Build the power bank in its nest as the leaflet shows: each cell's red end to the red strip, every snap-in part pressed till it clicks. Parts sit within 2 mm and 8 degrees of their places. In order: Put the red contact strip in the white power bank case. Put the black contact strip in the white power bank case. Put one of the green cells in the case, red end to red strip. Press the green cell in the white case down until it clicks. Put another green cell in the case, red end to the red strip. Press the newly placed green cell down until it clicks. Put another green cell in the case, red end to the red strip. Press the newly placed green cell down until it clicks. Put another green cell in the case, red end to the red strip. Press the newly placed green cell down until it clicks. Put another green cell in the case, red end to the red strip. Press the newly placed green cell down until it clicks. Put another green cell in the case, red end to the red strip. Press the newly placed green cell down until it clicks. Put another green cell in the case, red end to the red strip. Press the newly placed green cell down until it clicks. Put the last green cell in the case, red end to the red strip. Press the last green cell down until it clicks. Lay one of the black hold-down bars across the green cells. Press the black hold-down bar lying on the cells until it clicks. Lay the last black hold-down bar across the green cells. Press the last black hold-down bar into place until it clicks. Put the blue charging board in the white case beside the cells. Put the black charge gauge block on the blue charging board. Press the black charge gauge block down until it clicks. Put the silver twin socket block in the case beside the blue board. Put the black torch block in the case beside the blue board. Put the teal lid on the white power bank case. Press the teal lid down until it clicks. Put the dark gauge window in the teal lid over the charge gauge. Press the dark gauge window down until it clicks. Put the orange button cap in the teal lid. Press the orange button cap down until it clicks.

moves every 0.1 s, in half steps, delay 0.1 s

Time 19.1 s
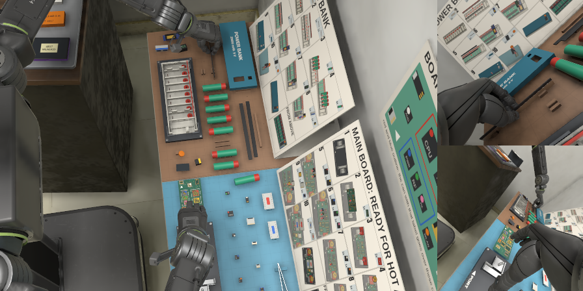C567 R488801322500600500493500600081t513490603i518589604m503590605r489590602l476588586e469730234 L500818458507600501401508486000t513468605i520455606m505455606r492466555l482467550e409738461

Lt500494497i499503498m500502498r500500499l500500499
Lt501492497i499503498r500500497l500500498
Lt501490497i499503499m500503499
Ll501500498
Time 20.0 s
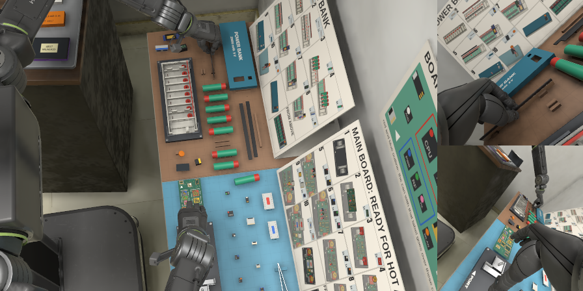C567 R488801322500600500493500600081t513490603i518589604m503590605r489590602l476588586e469730234 L500818458507600501401508486000t513467605i520457606m506457605r492466551l483467546e409738461

L499478498t501494498i500502499r500499498l500499499
L496454497m499502499
L495430494t501495498i500501499r499499500
L487418486r499499501l500500501
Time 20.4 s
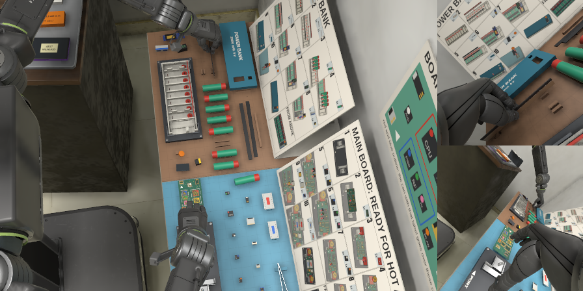C567 R488801322500600500493500600081t513490603i518589604m503590605r489590602l476588586e469730234 L500814458507600501401508486000t513468605i520458605m505456605r492466549l482466545e407737461

L469432464i500499500m500502499
L448456438t501495499r500500501l500500501
L426478411r500500501l500500501
L411490392r500500501
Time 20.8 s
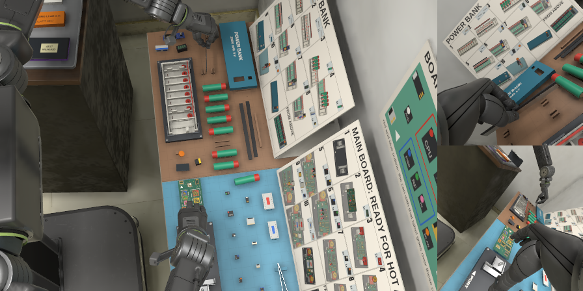C567 R488801322500600500493500600081t513490603i518589604m503590605r489590602l476588586e469730234 L497805454508600501401508486000t513468605i520458605m505456605r491465550l482466546e401735462

L401496381r500500501
L399498377
L406500387497502499500l501500501
L420504403
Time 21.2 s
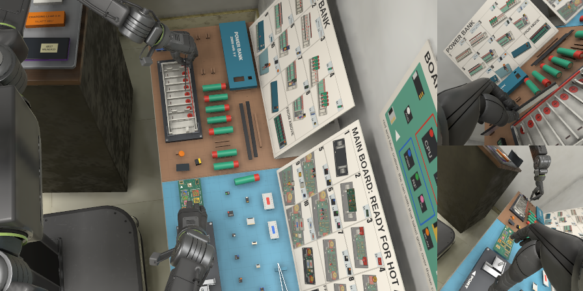C567 R488801322500600500493500600081t513490603i518589604m503590605r489590602l476588586e469730234 L482804437508600502401508486000t512468605i520458605m505456605r492465551l482466546e391736463

L443518432
L467530458
L483526479
hold
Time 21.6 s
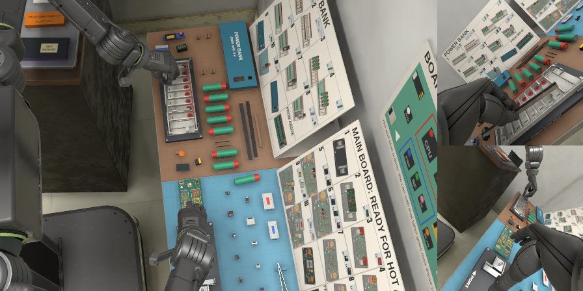C567 R488801322500600500493500600081t513490603i518589604m503590605r489590602l476588586e469730234 L472807424508600501401508487000t512468605i520458605m505456605r492465552l482466547e388737463

L496506497
hold
hold
hold
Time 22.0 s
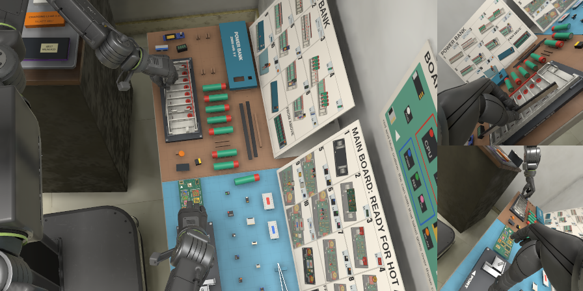C567 R488801322500600500493500600081t513490603i518589604m503590605r489590602l476588586e469730234 L471808424508600501401508487000t512468605i520458605m505456605r492465552l482466547e389737463

L500498500496496502500
L500498500492494502500
L501498502489492501500
L501498502488492499500
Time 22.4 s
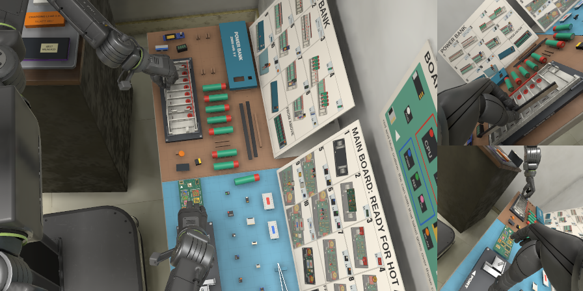C567 R488801322500600500493500600081t513490603i518589604m503590605r489590602l476588586e469730234 L471808424507600498401507485000t513468605i520458605m505456605r492465552l482466547e389737463

hold
hold
hold
hold
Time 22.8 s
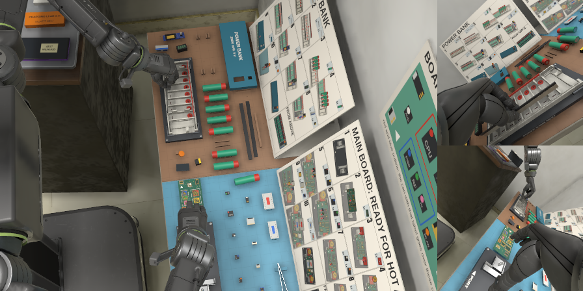C567 R488801322500600500493500600081t513490603i518589604m503590605r489590602l476588586e469730234 L472808424508600494402506481000t513468605i520458605m505456605r492465552l482466547e388737463

L499500498504496503500
L498500496508494507500
L500498496511490510500
L500498496513490509500
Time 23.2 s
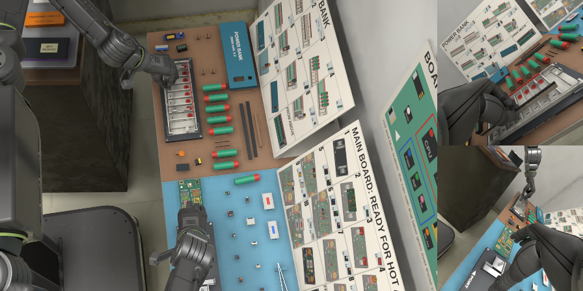C567 R488801322500600500493500600081t513490603i518589604m503590605r489590602l476588586e469730234 L472809424505600497402504479000t513468605i520458606m505456605r492465552l482466547e390737463

L500498496510492506500
L498498496506496504500
hold
hold
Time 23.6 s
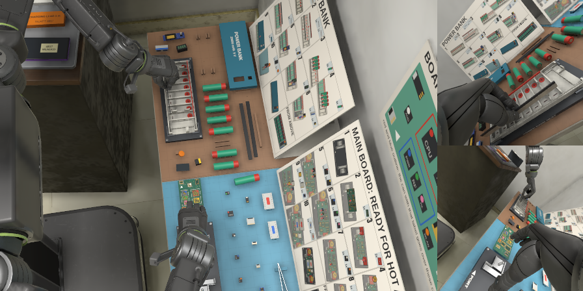C567 R488801322500600500493500600081t513490603i518589604m503590605r489590602l476588586e469730234 L472808423502600502403502476000t513468605i520458606m505456605r492465552l482466547e393737463

hold
hold
L499498498501502502500
L499498498502504504500
L499498498502504504500
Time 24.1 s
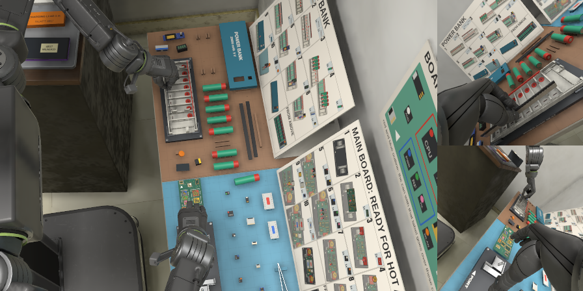C567 R488801322500600500493500600081t513490603i518589604m503590605r489590602l476588586e469730234 L472808423501600502403502476000t513468605i520458606m505456605r492465552l482466547e394737463

L500500500
L498506501
L497514499
L497520499
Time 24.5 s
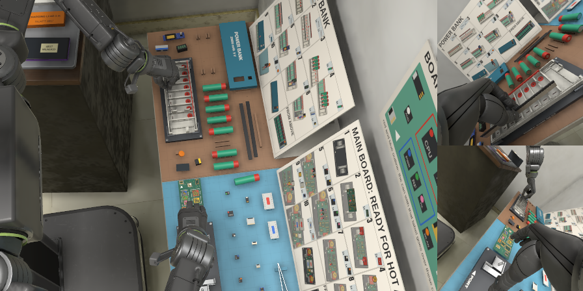C567 R488801322500600500493500600081t513490603i518589604m503590605r489590602l476588586e469730234 L472809424500600503403501478000t513468605i520457606m505456605r492465552l482466547e394737463

L496520497
L493514499
L488508499
hold
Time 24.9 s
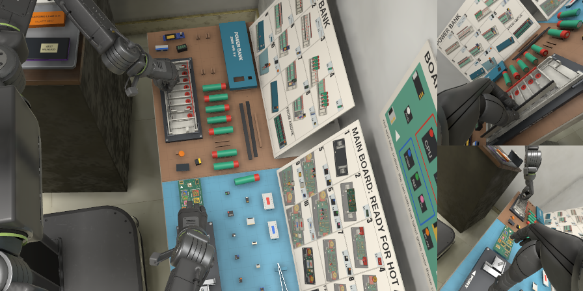C567 R488801322500600500493500600081t513490603i518589604m503590605r489590602l476588586e469730234 L471812423500600503403501478000t513468605i520457606m505456605r492465552l482466547e395738462

L491500500
L496502500
L497504499
L499506498
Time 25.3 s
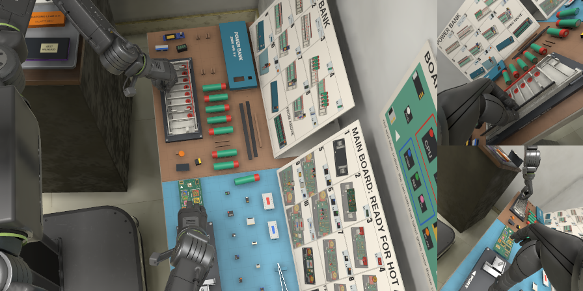C567 R488801322500600500493500600081t513490603i518589604m503590605r489590602l476588586e469730234 L470812424500600503403501478000t513468605i520457606m505456605r492465552l482466547e394738463

L499506498
hold
hold
hold
